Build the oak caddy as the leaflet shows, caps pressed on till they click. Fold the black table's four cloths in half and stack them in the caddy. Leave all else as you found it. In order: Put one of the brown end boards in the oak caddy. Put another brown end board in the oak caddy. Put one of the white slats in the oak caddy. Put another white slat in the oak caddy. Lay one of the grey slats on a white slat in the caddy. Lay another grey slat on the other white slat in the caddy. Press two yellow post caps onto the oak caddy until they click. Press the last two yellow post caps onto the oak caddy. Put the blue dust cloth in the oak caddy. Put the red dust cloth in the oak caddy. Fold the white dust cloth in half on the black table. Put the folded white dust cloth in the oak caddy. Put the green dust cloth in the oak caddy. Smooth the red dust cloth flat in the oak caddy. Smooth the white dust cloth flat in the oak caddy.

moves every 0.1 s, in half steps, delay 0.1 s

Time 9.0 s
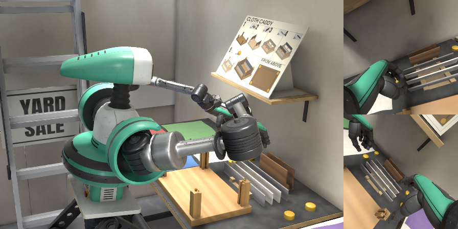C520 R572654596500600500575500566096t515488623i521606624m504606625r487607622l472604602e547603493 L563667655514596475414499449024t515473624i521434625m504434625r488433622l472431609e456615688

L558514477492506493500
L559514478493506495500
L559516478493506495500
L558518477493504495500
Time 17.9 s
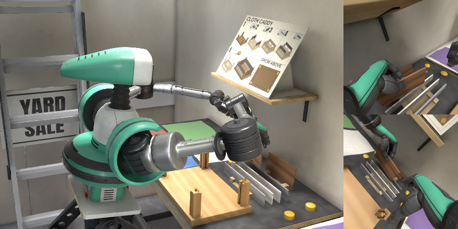C520 R572654596500600500575500566096t515488623i521606624m504606625r487607622l472604602e547603493 L584662641520588456402516487000t517460624i522444626m504447625r487449621l474450609e470623683

L446460514498524505500t501463479
L448462513498526505500
L450470512498528505500
L451478511497528504500
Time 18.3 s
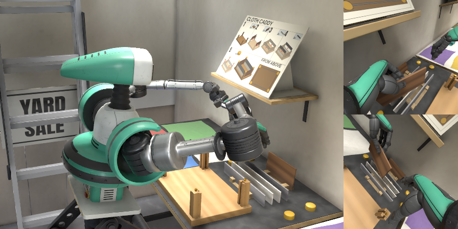C520 R572654596500600500575500566096t515488623i521606624m504606625r487607622l472604602e547603493 L571654643509588454401513504000t516460624i521444626m504447625r487449621l473450609e462623687

L455486509498528501500
L457492506498530501500
L459494505499530503500e486502503
L461496504499528503500
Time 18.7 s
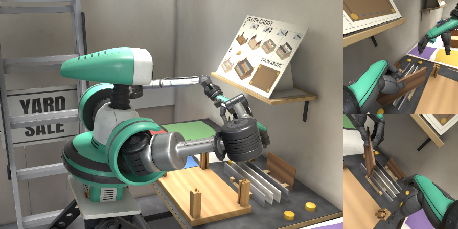C520 R572654596500600500575500566096t515488623i521606624m504606625r487607622l472604602e547603493 L561651645499588452404512526000t516460624i521444626m504447625r487449621l473450609e457625688

L461498504500528500500
L461500504500528500500
L461500504498528501500t500464480i498526487m500508497r501505498
L462500501498528501500
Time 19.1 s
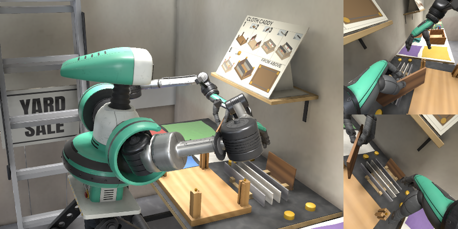C520 R572654596500600500575500566096t515488623i521606624m504606625r487607622l472604602e547603493 L552651646489588454412512545000t516460624i521444626m504447625r487449621l473450609e455626689

L462500501500528500500
L463498503500528500500
L463498503501528502500
L462500501501528502500
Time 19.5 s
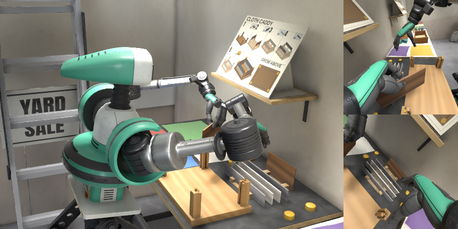C520 R572654596500600500575500566096t515488623i521606624m504606625r487607622l472604602e547603493 L543651647480588457423513563000t516460624i520444626m503447625r488450621l474450609e454627689

L460500502498528501500
L460500502498528501500e498496501
L462500501500528500500
L462502501500528500500
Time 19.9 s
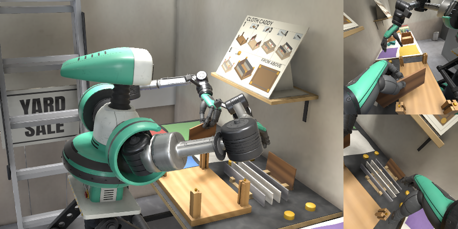C520 R572654596500600500575500566096t515488623i521606624m504606625r487607622l472604602e547603493 L535651647472588462436513576000t516460624i520444626m503447625r488450621l474450609e454627689

L460502502500528500500
L459504500501528502500
L459506500501528502500
L461508499500526500500
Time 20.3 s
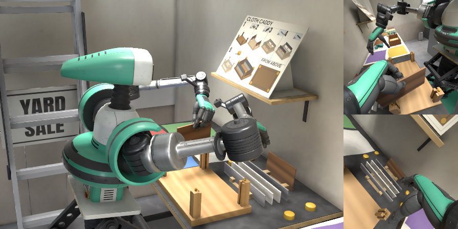C520 R572654596500600500575500566096t515488623i521606624m504606625r487607622l472604602e547603493 L525652648464588470456512589000t516460624i520444626m503447625r488450621l474450609e453627689

L464508497498524501500t499464480i499527486
L469506499498520501500
L479504500500514500500
L486502499500508500500
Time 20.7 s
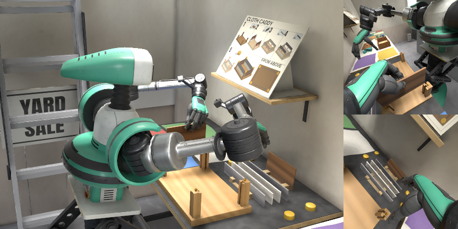C520 R572654596500600500575500566096t515488623i521606624m504606625r487607622l472604602e547603493 L518654648459588476471513595000t515460624i521445626m503447625r488449621l473450609e452629690

L493502499500504500500
hold
hold
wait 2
L500502500
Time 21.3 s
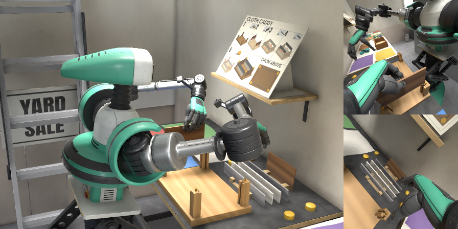C520 R572654596500600500575500566096t515488623i521606624m504606625r487607622l472604602e547603493 L516655648459588477474513596000t515460624i521445626m503447625r488449621l473450609e452629690

L500504500
L500508500
L498510501498500501500
L498510501
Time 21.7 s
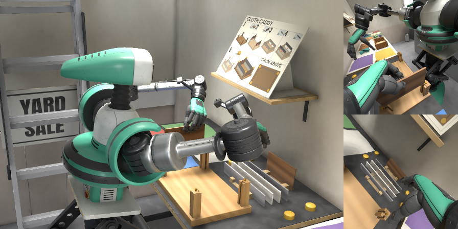C520 R572654596500600500575500566096t515488623i521606624m504606625r487607622l472604602e547603493 L517656648459588477474513596000t515460624i521445626m503447625r488449621l473450609e452629690

L498510501
L498510501499500498500
L498508501
L500504500
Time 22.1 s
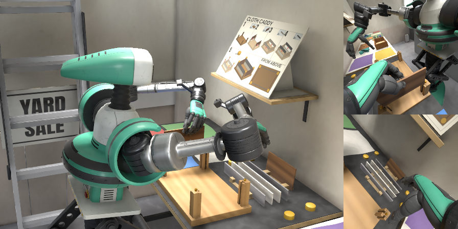C520 R572654596500600500575500566096t515488623i521606624m504606625r487607622l472604602e547603493 L516658648459588476474514596000t515460624i521445626m503447625r488449621l473450609e451630690

L500502500498500501500
hold
L500500500
hold
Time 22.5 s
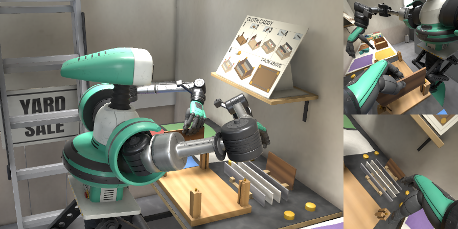C520 R572654596500600500575500566096t515488623i521606624m504606625r487607622l472604602e547603493 L516659648458588475474515595000t515460624i521445626m503447625r488449621l473450609e451631690

hold
Lt498464480m502508496l499501500
L500502500
L500506500
L499508498
L499510498e496494500
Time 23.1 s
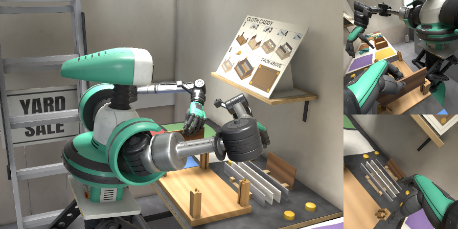C520 R572654596500600500575500566096t515488623i521606624m504606625r487607622l472604602e547603493 L516660648458588475474515595000t515460624i521445626m505447625r488449621l472451609e451631690

L498510501
L498508501m500507496l501500500
L500512500
L500512500
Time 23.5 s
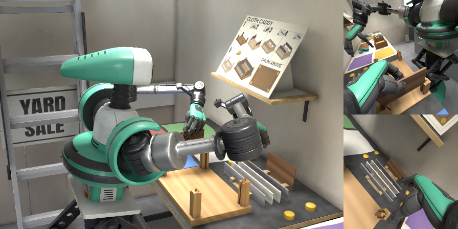C520 R572654596500600500575500566096t515488623i521606624m504606625r487607622l472604602e547603493 L516662648459588475474515595000t515460624i521445626m505447625r488449621l473451609e451630690

L500510500
L500510500
L500510500t498465481l501501499
L499510498
